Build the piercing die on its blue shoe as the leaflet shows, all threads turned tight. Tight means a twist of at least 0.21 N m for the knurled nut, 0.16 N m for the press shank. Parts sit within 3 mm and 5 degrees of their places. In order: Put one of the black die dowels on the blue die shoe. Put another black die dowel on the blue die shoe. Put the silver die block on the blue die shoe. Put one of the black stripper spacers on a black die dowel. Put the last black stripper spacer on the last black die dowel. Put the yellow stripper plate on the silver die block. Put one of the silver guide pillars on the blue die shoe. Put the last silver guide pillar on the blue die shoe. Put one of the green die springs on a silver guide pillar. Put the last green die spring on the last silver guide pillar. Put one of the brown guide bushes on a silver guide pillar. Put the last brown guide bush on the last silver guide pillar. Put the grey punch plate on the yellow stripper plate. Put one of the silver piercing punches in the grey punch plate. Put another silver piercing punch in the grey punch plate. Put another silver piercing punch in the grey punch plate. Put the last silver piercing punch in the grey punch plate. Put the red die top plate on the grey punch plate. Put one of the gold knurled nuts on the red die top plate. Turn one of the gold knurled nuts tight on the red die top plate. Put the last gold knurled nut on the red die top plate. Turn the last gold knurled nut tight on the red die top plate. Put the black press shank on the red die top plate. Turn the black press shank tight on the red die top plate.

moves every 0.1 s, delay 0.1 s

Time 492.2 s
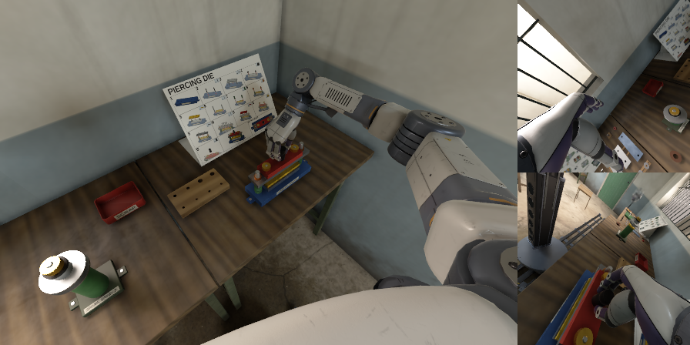C551 R517631376501600500422501437020t514529624i524564625m506564625r490541564l479539558e579575331 L352535257500600500535500406096t515512623i521394624m504394625r487393622l472396602e364553187 E480551

R500500500501558501500t503514496i499492498m500494498r500500497l501500498e551495474
R500500500501558501500t503514496l500500498
R500500500501552501500r500500497l500500498
R499500500500547501500l500500498
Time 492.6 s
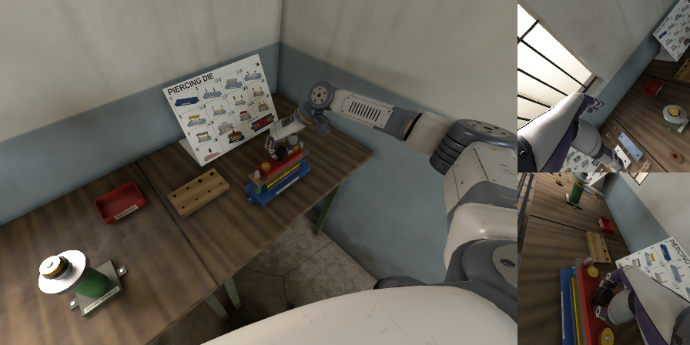C551 R517631377501600500400501506019t514529624i524564626m506564625r490541560l479540555e596574323 L352535257500600500535500406096t515512623i521394624m504394625r487393622l472396602e364553188 E480551

R499500499500543501500r500501497l500501498
R499500499500542500500e510503491
R499500499500542500500
R499500500500545500500t504515496r500501498l500501498e498514497
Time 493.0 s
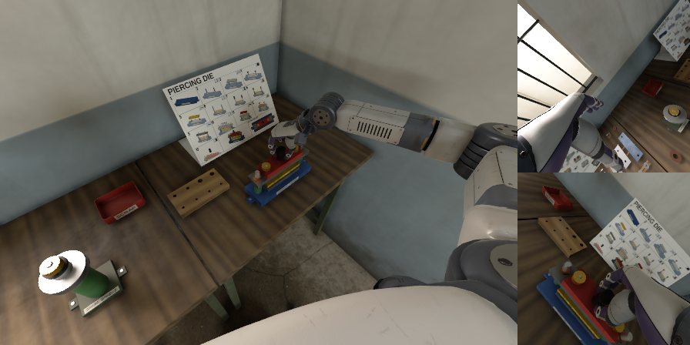C551 R517631376501600500420501560019t514529624i524564626m506563625r490541557l478541553e603571318 L352535257500600500535500406096t515512623i521394624m504394625r487393622l472396602e364553187 E480551

R499500500501548500500
R499500500501551500500
R499500500501555500500
R499500501500558500500
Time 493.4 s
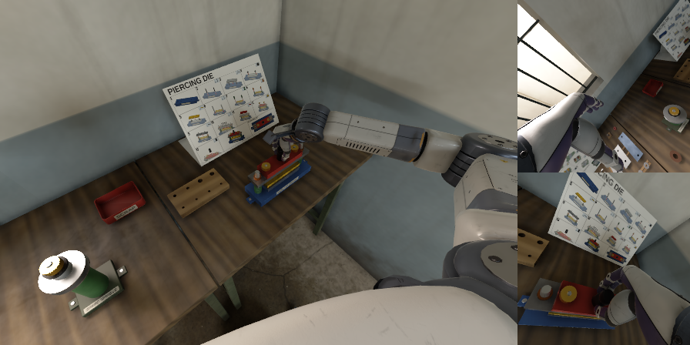C551 R517631376500600500471500596019t514529624i524564626m506564625r490542556l478542551e601577318 L352534257500600500535500406096t515512623i521394624m504394625r487393622l472396602e364553187 E480551

R498499501500551499500
R499499501500540499500e466513515
R499499500500524499500
hold
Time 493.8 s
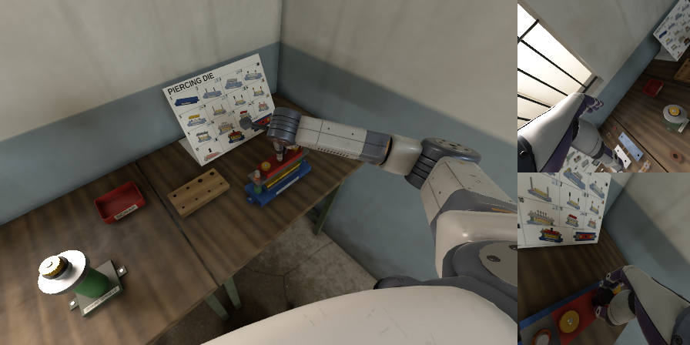C551 R517631376499600500532500595019t514529624i524564626m506563625r490542556l478542551e589585323 L352534257500600500535500406096t515512623i521394624m504394625r487393622l472396602e364553187 E480551

hold
hold
hold
R499500501499496499500t503508498i499495499m500497499
